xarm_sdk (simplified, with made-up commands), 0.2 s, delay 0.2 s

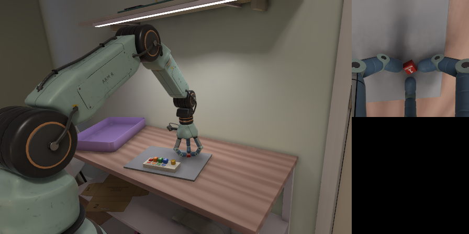R 578 82 16, 0 -1 -100, 90 -44 1, 26, tips 0 -21 132, 18 11 132, -18 11 133. Base. Camera -174 -452 476, 75 59 -29, 60 -80 -7
arm.set_servo_cartesian([577.8, 81.7, 16.5, 179.6, 0.5, 64.1])
arm.set_gripper_position(155)
arm.move_thumb(0.0, -20.9, 132.3)
arm.move_index(18.2, 10.8, 132.5)
arm.move_middle(-18.1, 10.6, 132.5)
base.move(0.0, 0.0, 0.0)

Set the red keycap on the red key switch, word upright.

arm.set_servo_cartesian([577.5, 82.1, 12.1, 179.5, 0.5, 64.1])
arm.set_gripper_position(77)
arm.move_thumb(0.0, -13.5, 132.4)
arm.move_index(12.0, 7.1, 132.6)
arm.move_middle(-10.8, 6.8, 132.7)
